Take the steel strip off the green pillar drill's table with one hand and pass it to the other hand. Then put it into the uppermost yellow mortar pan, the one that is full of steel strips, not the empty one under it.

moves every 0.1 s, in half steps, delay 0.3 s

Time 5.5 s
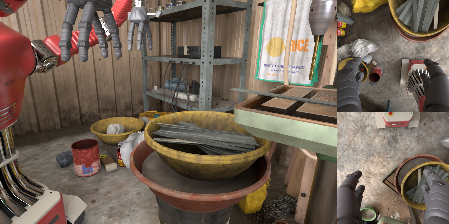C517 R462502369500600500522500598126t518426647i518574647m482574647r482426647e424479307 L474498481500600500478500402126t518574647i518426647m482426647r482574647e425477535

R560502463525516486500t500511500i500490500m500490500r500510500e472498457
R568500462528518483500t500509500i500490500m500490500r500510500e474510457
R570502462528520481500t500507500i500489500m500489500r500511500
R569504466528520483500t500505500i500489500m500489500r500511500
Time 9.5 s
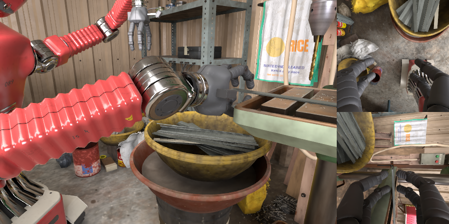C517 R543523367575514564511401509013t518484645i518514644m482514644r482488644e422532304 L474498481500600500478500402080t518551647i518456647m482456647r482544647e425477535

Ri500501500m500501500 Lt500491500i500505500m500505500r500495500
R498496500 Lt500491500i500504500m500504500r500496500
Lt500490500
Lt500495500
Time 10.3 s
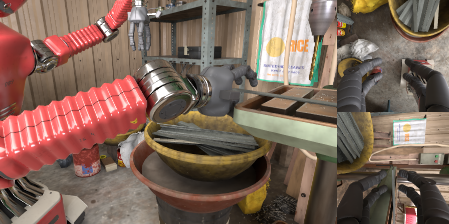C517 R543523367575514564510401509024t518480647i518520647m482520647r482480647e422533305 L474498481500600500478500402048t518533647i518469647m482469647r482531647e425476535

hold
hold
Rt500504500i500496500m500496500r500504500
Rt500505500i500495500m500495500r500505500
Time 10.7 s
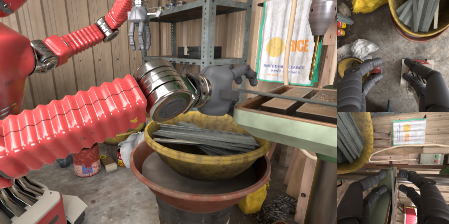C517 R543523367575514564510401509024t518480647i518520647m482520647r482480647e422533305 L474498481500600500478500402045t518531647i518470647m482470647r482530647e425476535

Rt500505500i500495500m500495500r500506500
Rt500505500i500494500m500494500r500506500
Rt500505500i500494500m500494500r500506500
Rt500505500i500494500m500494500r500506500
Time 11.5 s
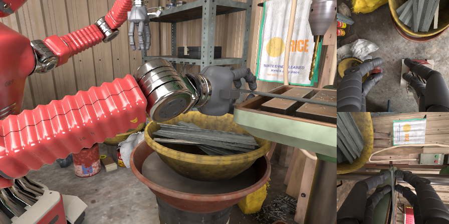C517 R543523367575514564510401509004t518490647i518510647m482510647r482490647e422533305 L474498481500600500478500402045t518531647i518470647m482470647r482530647e425476535

Rt500517490i500474484m500474484r500526484
Rt500527481i500461470m500461470r500539470
R498490502500500498500t500530479i500458466m500458466r500542465
R496478502502500496500t500529480i500459467m500459467r500541466
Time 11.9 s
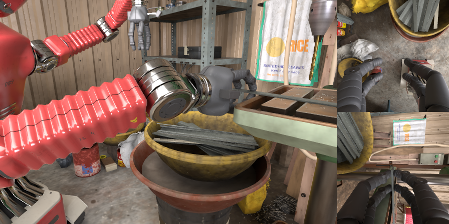C517 R543523367575513564510401509000t518493646i518507647m482507647r482493647e422533305 L474498481500600500478500402045t518531647i518470647m482470647r482530647e425476535

R487464509503500490500t500528481i500459468r500541467 L505496490498500500500
R472454517505498486500m500460468e489502485 L519494474496502502500e524498482
R453456530507494485500e482512478 L537492453492502501500e539494466
R434466542510490483500e472526475 L550492434490502503500e547486452
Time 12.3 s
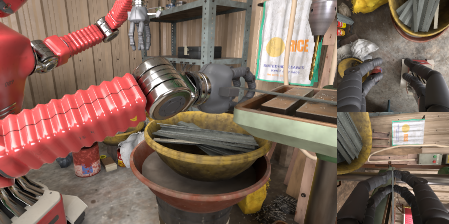C517 R542520368576510565507401507000t518495645i518507646m482506646r482494646e422533304 L474498480500600499478499402045t518531647i518470647m482470647r482530647e425476534

R419478553512488483500 L556492421488504503500e550478442
R415488552511488485500 L556492419488504503500
R411496554513486485500 L554492415486504503500
R411500550515484485500 L550494412486504503500
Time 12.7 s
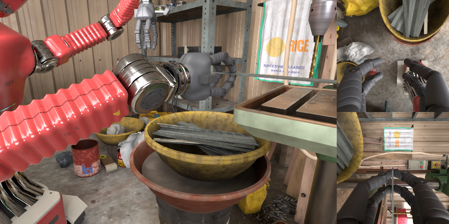C517 R530513376572497569496400500000t518495645i518507646m482506646r482494646e417537299 L484497467497600493476492403045t518531647i518470647m482470647r482530647e434473525

R411502548517482486500 L546494414486504503500
R409502548519480486500 L542494412486504503500
R409504546520480484500 L537496409486504503500e535492431
R412504542520478484500 L533498409486504503500
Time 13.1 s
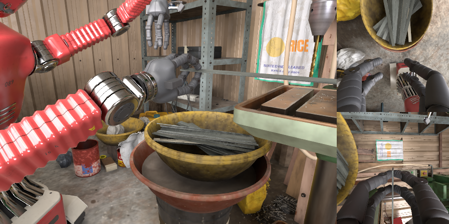C517 R511513387564483575488402488000t518495645i518507646m482506646r482494646e409550299 L495496449494598483474482405045t518531647i518470647m482470647r482530647e445471511

R410506542522476484500e448596580 L527498404484502502500
R412506540524476484500e446586585 L523500404484502502500
R412506540524476484500e445576589 L515500401486504503500
R418504537524478484500e450564586 L509502402486504503500
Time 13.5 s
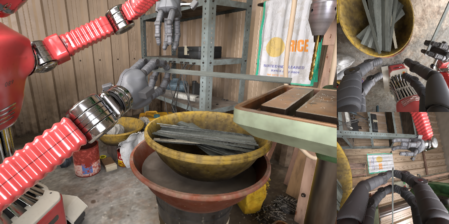C517 R492514395549466580481406471000t518495645i518506646m482506646r482494646e399570311 L503496429490596473472472408045t518531647i518470647m482470647r482530647e452470496

R425506533522478484500 L503504408488504501500
R441504527517482488500 L497504427490502501500
R460500518511488491500 L495500451
R481498508 L496498480496500500500
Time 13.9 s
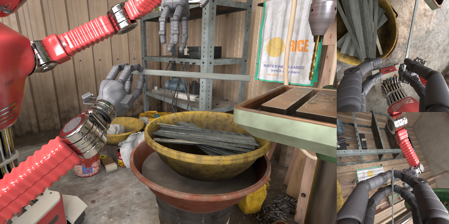C517 R475516403532448579479415452000t518495645i518506646m482506646r482494646e388584328 L505497408487593465470462412045t518531647i518470647m482470647r482530647e456471482

hold
hold
hold
R498496502
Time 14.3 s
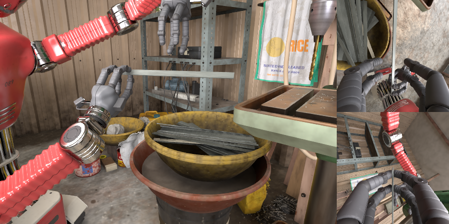C517 R469516405526443578478418447000t518495645i518506646m482506646r482494646e385586333 L505498402487591462470460414045t518531647i518470647m482470647r482530647e457472478

L500498502498500502500t500497500i500502500m500502500r500498500
L500510500487500505500t500494500i500506500m500506500r500494500
L500524498477500508500
L498534496471502511500t500494500i500506500m500506500r500494500
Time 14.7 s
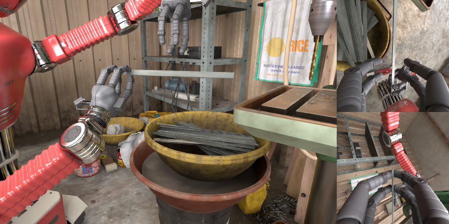C517 R469516405526443578478418447000t518495645i518506646m482506646r482494646e385586333 L505498402487591461470459414044t518530647i518470647m482470647r482530647e457472478

L497536492467502513500t500494500i500506500m500506500r500494500
L497540490465502513500t500494500i500506500m500506500r500494500
L495542487467500513500t500494500i500506500m500506500r500494500
R498496500500500496500 L493536485473500510500t500494500i500506500m500506500r500494500
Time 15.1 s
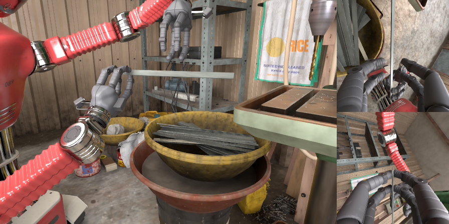C517 R469516405526443578478418447000t518495645i518506646m482506646r482494646e385586333 L505504400480581445473441424030t518523647i518477647m482477647r482523647e459482486

L493530485477500508500t500494500i500506500m500506500r500494500e500538522
L493522485483500506500t500494500i500506500m500506500r500494500e501528512
Ri500459467m500460470 L493516485489500505500t500494500i500506500m500506500r500494500
L495508491t500494500i500506500m500506500r500494500
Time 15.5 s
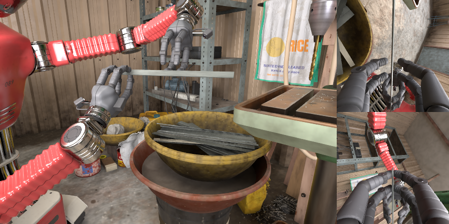C517 R469516405526442578478418447000t518495645i518506646m482506646r482494646e385587334 L504512397474566429478425438016t518515647i518484647m482484647r482516647e460493492

L496500498498500500500t500494500i500506500m500506500r500494500
Lt500494500i500506500m500506500r500494500
Lt500498499i500502499m500502499r500498499
Lt500487493i500519490m500519490r500482490
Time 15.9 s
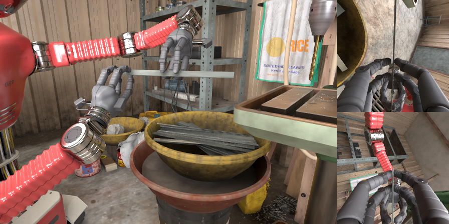C517 R469516405526442578478418447000t518495645i518507646m482506646r482494646e385587334 L503515395473562426479421442002t518508647i518490647m482490647r482510647e460496493

R500496502498500498500 Lt500476484i500534476m500534476r500467477
Lt500469478i500542467m500542467r500459468
R498496500
R498496500500500500500t500521487i500466477m500468479r500534477 Lr500461470
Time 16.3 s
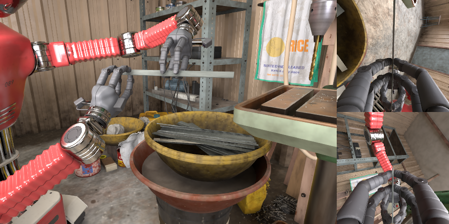C517 R469516405526443578478418447000t518495645i518507646m482506646r482494646e385586333 L503515395473562426479421442000t518506646i518493646m482493646r482506646e460496493

R498496500t500508496i500487494m500488494r500513494 Lt500471480
Rt500499500i500500501m500500501r500501500
Ri500501500m500501500r500499500
hold
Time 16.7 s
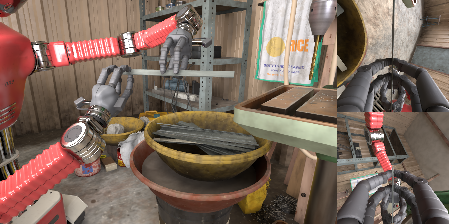C517 R469516405526443578478418447000t519494645i518507646m482506646r482493646e385586333 L503515395473562426479421442000t518505646i518493646m482493646r482505645e460496493

Rt500500499i500500499m500500499r500500499
Rt500498499i500502499m500502499r500498499
Rt500492500i500507499m500508499r500493499
Rt500487501i500512500m500513500r500488500
Rt500486501i500513500m500513500r500487500
Rt500491501m500510501r500490501
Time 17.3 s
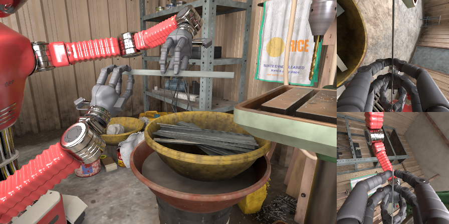C517 R469516405526443578478418447003t519491645i518510646m482509646r482490646e385586333 L503515395473562426479421442000t518505646i518493646m482493646r482505645e460496493

Ri500505500
R496500496 L500496502
R490512477 L507496509504500498500
R482524454 L518498518510500497500
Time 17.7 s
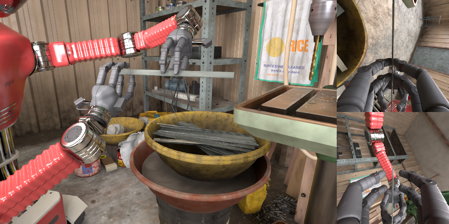C517 R469516405526443578478418447030t519477646i518523646m482522646r482477646e385586333 L503515395473562426479421442000t518505646i518493646m482493646r482505645e460496493

R474528429e453508461 L533500529517500494500
R468526413e448504453 L547506539523500490500
R465518404e446502451 L556514547529500489500
R463510404e450500453 L559526554533500487500r500462471
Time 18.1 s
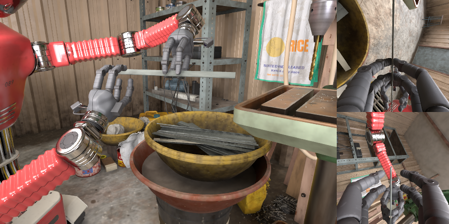C517 R467520398526443578478418447031t519476647i518524646m482524646r482476647e379588329 L506515397474565429478424438000t518505646i518493646m482493646r482505645e461494491

R468498417 L559540554533500487500
R474494431 L559550552533500487500
R485492462 L552564545531500489500
R493496487 L545578538529498489500
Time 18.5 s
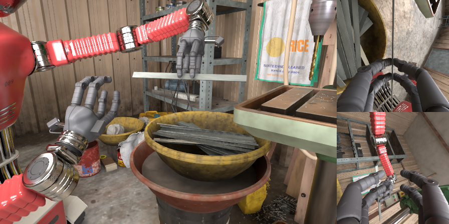C517 R460524378526443578478418447031t519476647i518524646m482524646r482476647e369588319 L518521408480581445473441424000t518505646i518493646m482493646r482505645e462489482

R498496500 L535588531525498490500
L528588525521500490500
L520592518519500492500
L515594513515500493500
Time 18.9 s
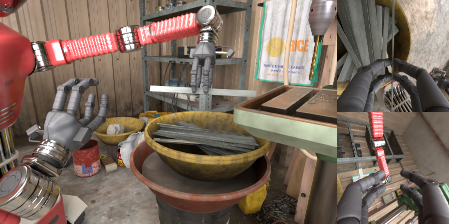C517 R457524372526443578478418447031t519476647i518524646m482524646r482476647e367588317 L529536418486592463470461413000t518505646i518493646m482493646r482505645e464493474

L507582507511500495500
L504568504508500497500
L502548502506500497500
L500534500
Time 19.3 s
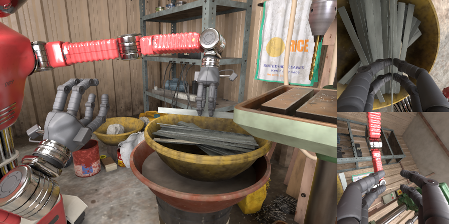C517 R458523372526443578478418447031t519476647i518524646m482524646r482476647e367588317 L533556422491596475468473409000t518505646i518493646m482493646r482505645e465501472

L498522502
L500512502
L500502502
L498498500502500500500
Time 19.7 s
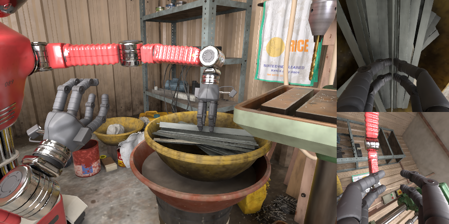C517 R458523372526443578478418447031t519476647i518524646m482524646r482476647e367588317 L534567422492597478467477408000t518505646i518493646m482493646r482505645e465505472

hold
hold
hold
hold
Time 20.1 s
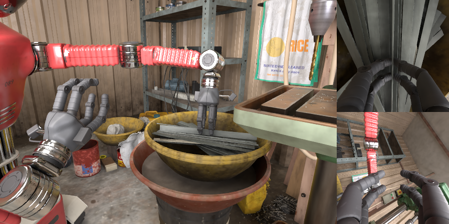C517 R458523372526443578478418447031t519476647i518524646m482524646r482476647e367588317 L534569422492598479467478408000t518505646i518493646m482493646r482505645e465505471

L500494500
R498498500 L500492500
hold
hold
hold
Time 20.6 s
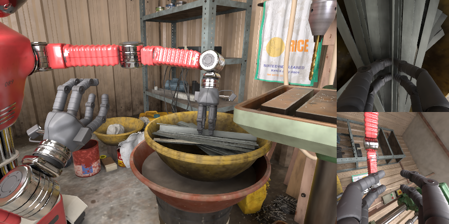C517 R458523372526443578478418447031t519476647i518524646m482524646r482476647e367588317 L534569422492598479468478408000t518505646i518493646m482493646r482505645e465505471

L500496502t500477486i500533478m500533478r500470481
L499496506t500492496i500513494m500513494r500489495
L499494506t500501500i500500501m500500501r500500501
L501492506i500499500m500499500r500501500
L501490506t500500499
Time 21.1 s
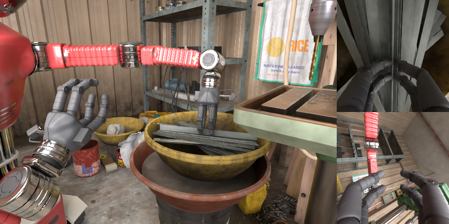C517 R457524372526443578478418447031t519476647i518524646m482524646r482476647e367588317 L534568422492598479467478408000t518505646i518493646m482493646r482506645e465505471

L499486506t500500499i500500499m500500499r500500499
L499476506t500502499i500498499m500498499r500502499
L502466504t500508500i500494499m500494499r500507499
L501448506t500511501i500490500m500490500r500511500
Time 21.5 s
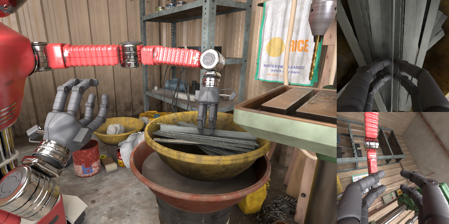C517 R457524372526443578478418447031t519476647i518524646m482524646r482476647e367588317 L534568424492598479467478408001t518507646i518490647m482491647r482508646e465505472

L499430506t500513501i500488501m500488501r500513501
L501408508t500512501i500487501m500487501r500513501
L501398508t500512501i500487501m500487501r500513501
L501396508t500512500i500487500m500487500r500513500
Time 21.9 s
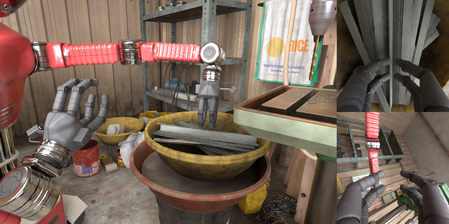C517 R458524372526443578478418447031t519476647i518524646m482524646r482476647e367588317 L535560425492598479467478408016t518516646i518484646m482485646r482515645e465500472

L501400510t500512500i500488500m500488500r500513500
L501420506500500500500t500509500i500491500m500490500r500510500
L500444504m500494500
L500470502t500502500
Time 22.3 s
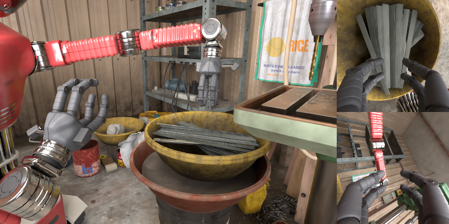C517 R457524372526443578478418447031t519476647i518524646m482524646r482476647e367588317 L535539427492597479468478408046t518531647i518469647m482470647r482530646e464490468

L498486502
hold
hold
hold
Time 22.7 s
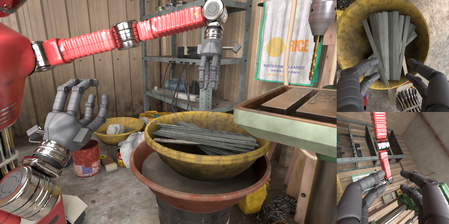C517 R457524372526443578478418447031t519476647i518524646m482524646r482476647e367588317 L536530427492597479468478408059t518538647i518463647m482462647r482538646e463487463

hold
L500500500
hold
hold
hold
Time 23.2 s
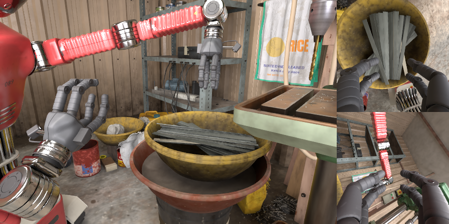C517 R457524372526443578478418447031t519476647i518524646m482524646r482476647e367588317 L536530427492597479468478408059t518538647i518463647m482462647r482538646e463487463

hold
hold
hold
hold
